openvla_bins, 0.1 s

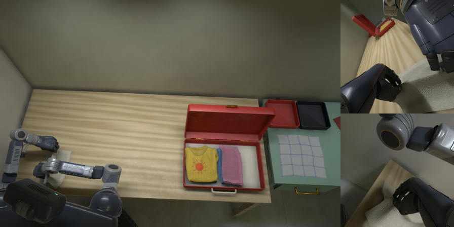R -719 364 1582, -2 47 88, -99 -12 4, 1, tips 15 44 122, 21 59 125, 3 59 125, -12 54 122, -28 56 109. L -709 223 1656, -3 46 89, -100 0 -3, 0, tips 17 -44 122, 21 -59 126, 4 -55 124, -13 -52 122, -28 -55 109. Base. Camera 2450, 3 -46 -89

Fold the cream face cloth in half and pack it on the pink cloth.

129 124 120 128 128 128 0 128 128 128 128 128 128 128 128 128 128 128 128 128 128 128 128 124 121 128 128 128 0 128 128 128 128 128 128 128 128 128 128 128 128 128 129 128 128 128 128
